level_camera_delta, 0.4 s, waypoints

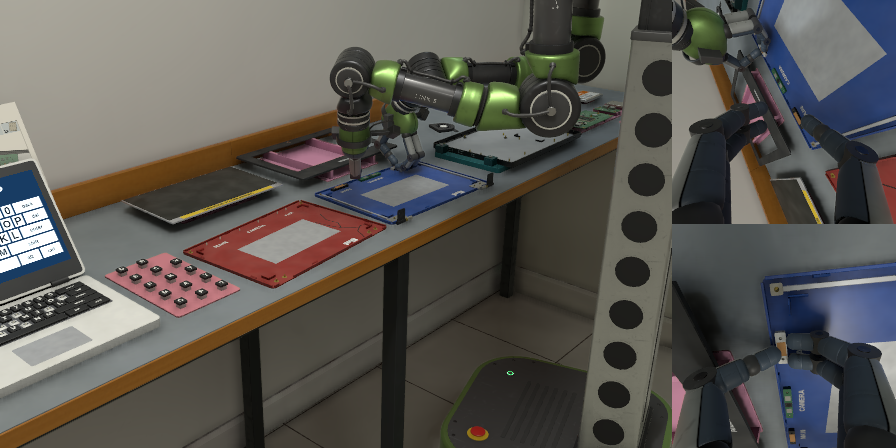R 136 602 1734, -1 100 1, 70 1 -72, 5, tips 0 -11 127, 12 11 130, -12 10 130. L 41 515 1554, 8 64 76, -7 77 -64, 36, tips 0 28 145, 12 -26 146, -12 -26 146. Base. Camera 605, 0 39 92, 100 1 0

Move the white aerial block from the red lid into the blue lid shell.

R500479500499500499502t500498502i500501500m500501500 L500500500500500500501t500500500i500500500m500500500 B500501500
